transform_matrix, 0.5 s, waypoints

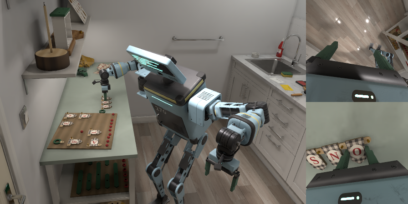R 121 -664 14, -1 -1 -100, -57 -82 1, 47. L 428 579 214, 0 0 -100, 0 -100 0, 110. Base. Camera 1192 918 977, -64 -61 -47, -71 71 4
right matrix: 0.819 -0.574 -0.012 0.121 -0.574 -0.819 -0.006 -0.664 -0.006 0.011 -1.000 0.014; gripper: 0.047
left matrix: 1.000 0.001 0.001 0.428 0.001 -1.000 0.000 0.579 0.001 0.000 -1.000 0.214; gripper: 0.110
base: 0.000 0.000 0.000

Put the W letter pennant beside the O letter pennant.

right matrix: 0.819 -0.574 -0.012 0.121 -0.574 -0.819 -0.005 -0.664 -0.007 0.011 -1.000 0.016; gripper: 0.060
left matrix: 1.000 0.001 0.000 0.428 0.001 -1.000 0.000 0.579 0.000 0.000 -1.000 0.214
